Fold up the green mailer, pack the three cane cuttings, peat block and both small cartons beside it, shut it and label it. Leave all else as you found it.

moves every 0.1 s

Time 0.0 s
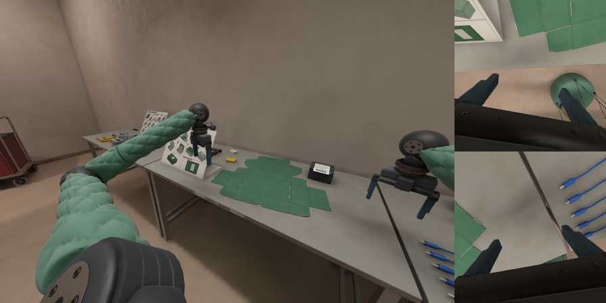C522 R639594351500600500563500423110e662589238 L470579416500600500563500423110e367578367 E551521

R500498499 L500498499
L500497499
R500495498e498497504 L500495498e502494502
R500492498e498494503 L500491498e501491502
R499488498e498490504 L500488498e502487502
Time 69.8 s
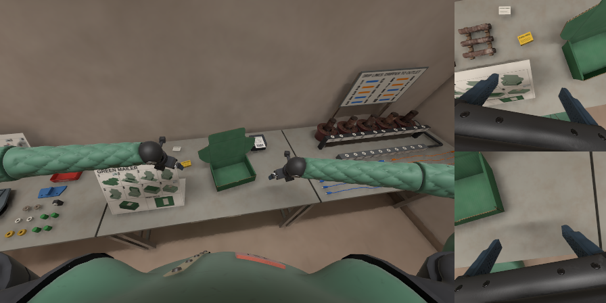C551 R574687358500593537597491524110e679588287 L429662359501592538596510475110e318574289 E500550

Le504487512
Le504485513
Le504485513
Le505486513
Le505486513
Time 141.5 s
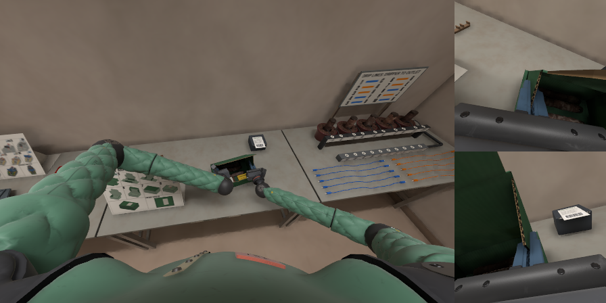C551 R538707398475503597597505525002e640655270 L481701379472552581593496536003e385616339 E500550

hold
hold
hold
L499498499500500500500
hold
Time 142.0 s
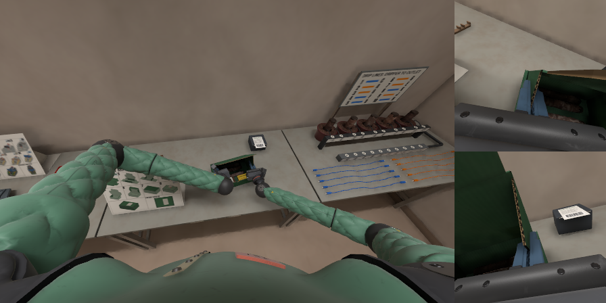C551 R538707398475504597597505525002e641655270 L481700379471553580593497536002e384616338 E500550

hold
R498498499501500499500
L499499499501500500515
L500499499501500500514
hold
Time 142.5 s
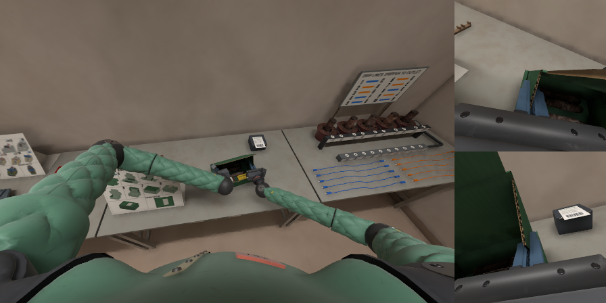C551 R538707398475504597597505525002e641655270 L481700379471552580593497536015e385616338 E500550

hold
hold
L500496494500501499500
L503493486
L507486476e503501501
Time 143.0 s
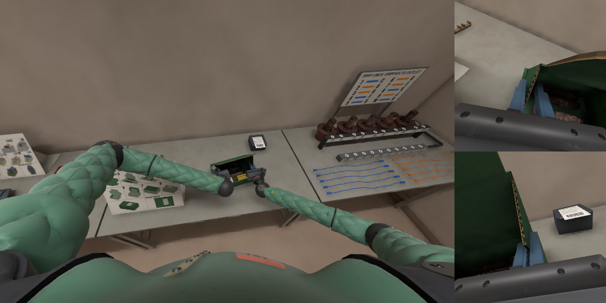C551 R538707398475504597597505525002e641654270 L482699376472552581594496535016e384616338 E500550

L511478465e506502502
L503471466495507503500e493486504
L487468476488517508500e471461506
L479464488484524510500e460443506
L482463496483526511500e462435507
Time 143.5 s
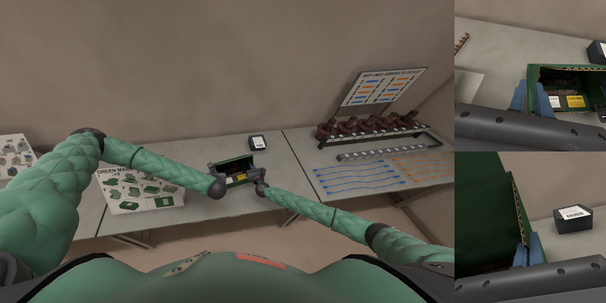C551 R538707398475504597597505525002e641654270 L480682363487564576599511508016e374602340 E500550

L489462504483526512500e470433507
L495460512482527512540e475429506
L499460516481527512500e483428506
L502461517482526512500e491429507
L509469518482526511500e505437510
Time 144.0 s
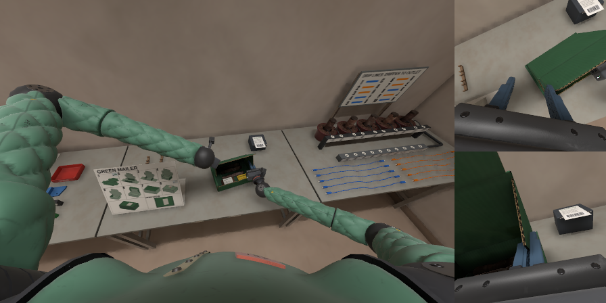C551 R538707398474504597597505525002e641655270 L479662370502584554585526454057e364566344 E500550

L518481520482526511500e521448517
L527492521482526511500e538459523
L535500522482526511500
L536504521483526511500
L533505518483526511500
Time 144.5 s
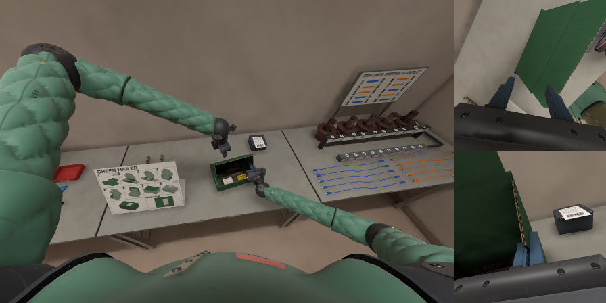C551 R538707398474504597597505525002e641654270 L495661381501598521546518413056e384544355 E500550

L534508516486520509500
L540513518492512505509e555512520
L533517507497505502500
L520519488
L507520478500500500496
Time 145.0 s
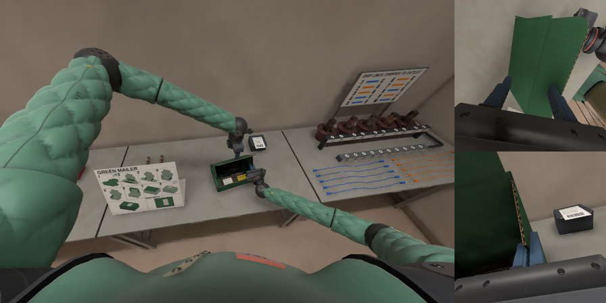C551 R537708397474504597597505526002e640655269 L511671383496599510530511405065e405549362 E500550

L504521479
L502525485e512519503
L500529493501500500504
L498529501
L496525508501500500495
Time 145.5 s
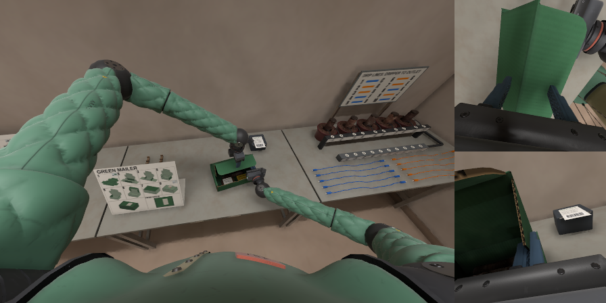C551 R537707398475504597597505525002e640655270 L512684380497599510530511405067e410557364 E500550

L494521510
L494517511501500500475
L495511509503500501500
L496511504506500502494e511505502
L497509503507500502500
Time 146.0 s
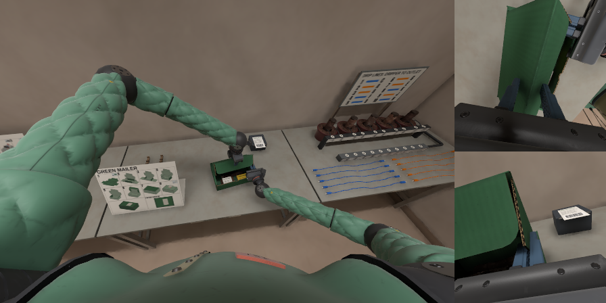C551 R538707398476503597597504524002e640655270 L511690384495599516529517406038e412561364 E500550

L498506501506500501497
L497505500504499501500
hold
hold
R498496498499499500514
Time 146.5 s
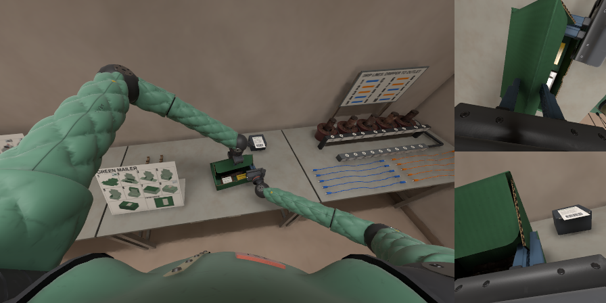C551 R537707398476503597597504524002e640655270 L511690385493598521529522407036e414560364 E500550

R499496496
R501496488 L498504499500500499504
R505498477
R509499463500500500500
R513498454e519491478 L498501499501500501496
